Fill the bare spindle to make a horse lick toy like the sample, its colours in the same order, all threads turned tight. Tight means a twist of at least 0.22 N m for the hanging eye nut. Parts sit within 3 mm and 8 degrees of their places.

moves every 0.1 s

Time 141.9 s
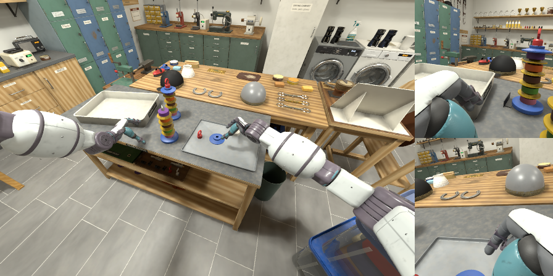C545 R526651417439575525538499592051t521509653i522606655m509554593e621612288 L405649415551574545541525412119t521514652i530370654m506370654e355534299 E498545

L543515505495501483500e518514520
L541516503495501484500e525506526
L526508502497500490500e519500518
L509502501
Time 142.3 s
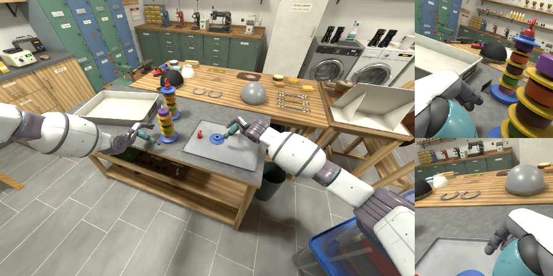C545 R526651417439575525538499592051t521509653i522606655m509554593e621612287 L422654416566564539544510411119t521514652i530370654m506370654e364538307 E498545

L499499500500500500500
hold
hold
hold
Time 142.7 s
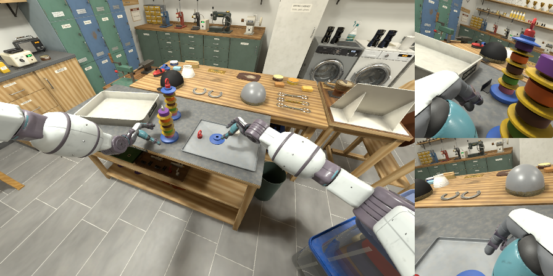C545 R526651417439575526538499593051t521509653i522606655m509554593e621612288 L422654416566564539544510411119t521514652i530370654m506370654e364538308 E498545

R501501501 L501500501
R501500501 L501500501
hold
hold
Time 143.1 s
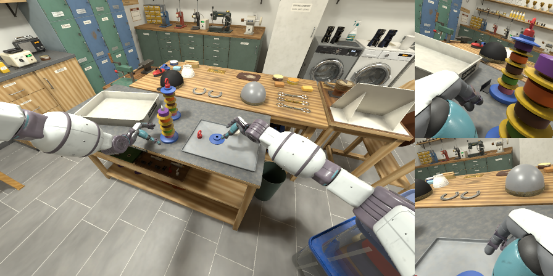C545 R526651417439575525538499593051t521509653i522606655m509554593e621612288 L422654417566564539544510411119t521514652i530370654m506370654e364538308 E498545

hold
hold
R492507503t500503500i499496500
R483514507t500505500i499495500
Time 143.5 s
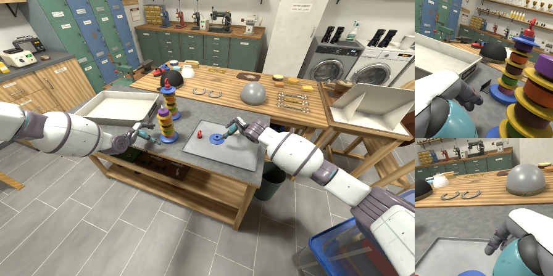C545 R524653418439575525538500593048t521510653i521604655m509554593e619613288 L422654417566564539544510411119t521514652i530370654m506370654e364538308 E498545

R478519508i500495500
R479519509t500504500i500495500
R484518506t500504500i500495500
R490517504t500504500i500495500
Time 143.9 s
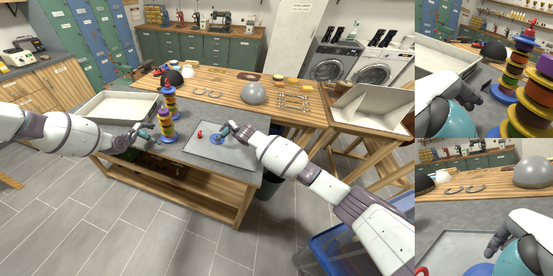C545 R517661421439575525538500593040t521516653i521598655m509554593e611618291 L422654417566564539544510411119t521514652i530370654m506370654e364538308 E498545

R495516502t500504500i500495500
R498515500t500504500i501495500
R499509500t500504500i501495500e499501500
R500503500t500504500i501495500
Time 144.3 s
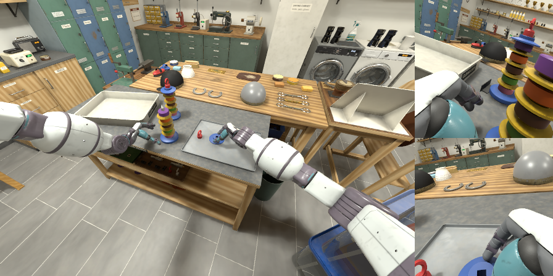C545 R515665422439575525538500593033t523519653i522592655m509554593e608620291 L422654417566564539544510411119t521514652i530370654m506370654e364538308 E498545

R500503500500500500500t499504500i501495500
Rt498505500i500495500
Rt498505500i500499500
Rt498505500
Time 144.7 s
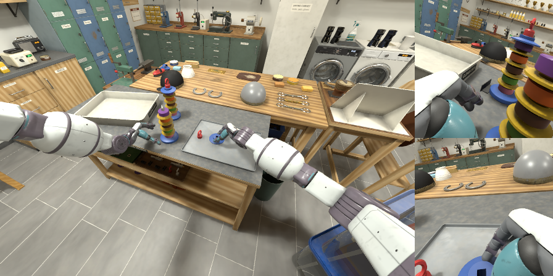C545 R515665422439575525538500593029t523522654i522589655m509554593e608619292 L422654417566564539544510411119t521514652i530370654m506370654e364538308 E498545

R500502500t498506500i500501500
Rt498506500
Rt498503499i500496499
Rt498506498i501491498m500500498
R500500501t498511498i501486498m500499496
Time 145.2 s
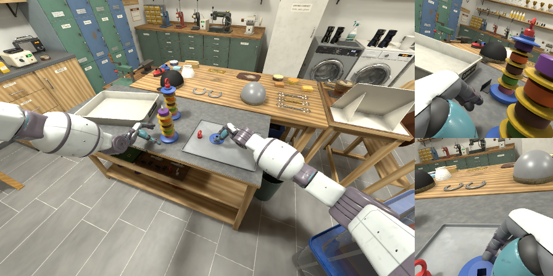C545 R516665422439575525538500593026t524525653i522589654m509555592e609619292 L422654417566564539544510411119t521514652i530370654m506370654e364538308 E498545

R500491500t498512498
R499480500m500500496
R498470500t501512498m500500496
R495467499m500500496
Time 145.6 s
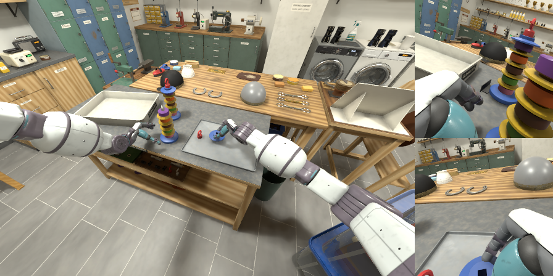C545 R515656422439575525538500592025t521525653i522588655m509554586e610618292 L422654417566564539544510411119t521514652i530370654m506370654e364538308 E498545

R489467499m500500496e501490509
R483467499500501500500e496492511
R477464498500502500500t502512498m500500496e490494513
R471460498500503500500e485495516
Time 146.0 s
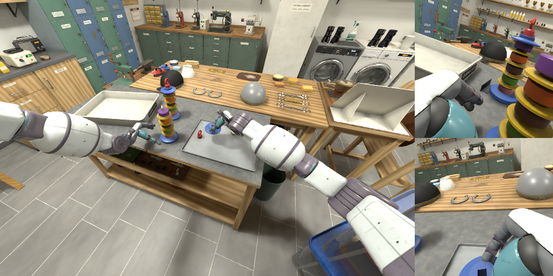C545 R507641421439575527540499592025t522525653i522588655m509554582e608615297 L422654417566564539544510411119t521514652i530370654m506370654e364538308 E498545

R468458497500503500500m500501497e481495519
R468459497500503500500e479495519
R467459496500503500500e476494520
R466459496500503500500m500501499e474492521
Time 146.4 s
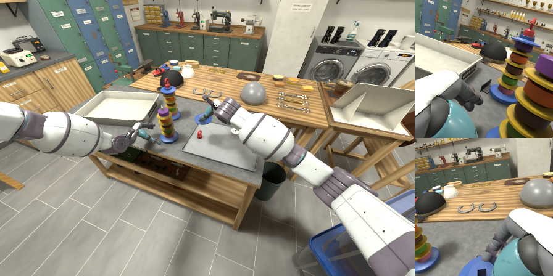C545 R493623420441575530544499590026t522525653i522588655m509555580e599612305 L422654417566564539544510411119t521514652i530370654m506370654e364538308 E498545

R464462495500503500500e471492522
R462464495500503500500e468492522
R460466494500504500500e464492521
R458470492500504500500e461492520
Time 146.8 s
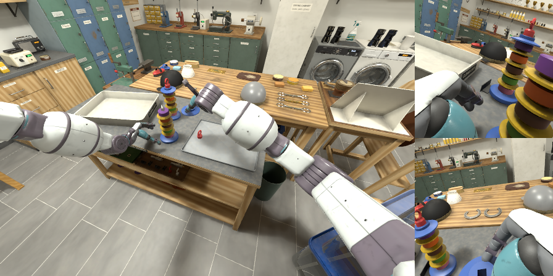C545 R476608418442575533549500587026t522525653i522588655m509556579e586609314 L422654417566564539544510411119t521514652i530370654m506370654e364538308 E498545

R456477491500504500500e460494517
R458484490500504500500e461496514
R467490492500503500500e469497509
R477497494500502500500e479499505
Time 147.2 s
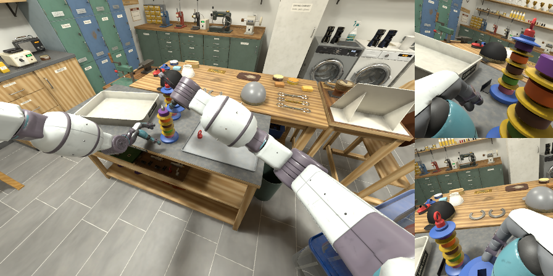C545 R461602414444575535553500585026t522525653i522588655m509556579e571607320 L422654417566564539544510411119t521514652i530370654m506370654e364538308 E498545

R489500497
R497500499
hold
hold
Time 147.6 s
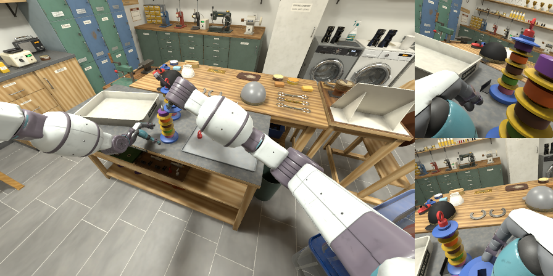C545 R458602414444575536554500584026t522525653i522588655m509556579e568607321 L422654417566564539544510411119t521514652i530370654m506370654e364538308 E498545

hold
hold
R500500499
Rt502512498
hold
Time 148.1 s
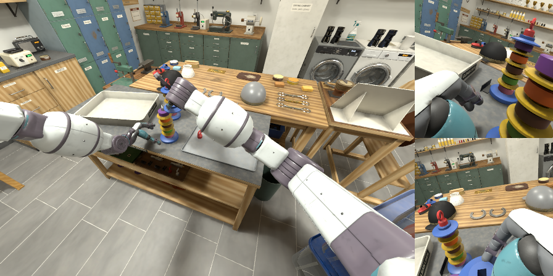C545 R458602413444575536554500584026t523525653i522588655m509556579e568607320 L422654417566564539544510411119t521514652i530370654m506370654e364538308 E498545

R500500500
hold
hold
R500499500 L500498500
R500498500e499502503 Le498499500
